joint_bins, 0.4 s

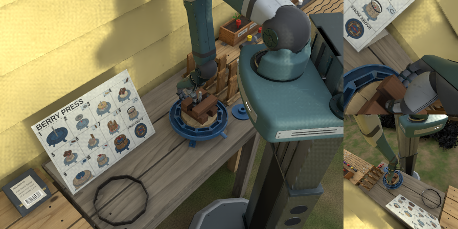R joints 60 75 121 -45 -15, 242 -307 137, -19 3 -98, 66 -74 -15, 40, tips 16 19 124, 21 74 126, 4 74 125. Torso joints 986. Base. Camera 401 710 1153, -6 -68 -73, -100 9 -1

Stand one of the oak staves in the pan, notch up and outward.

128 115 139 130 128 107 127 128 128 128 129 128 128 128 128 128 128 128 128
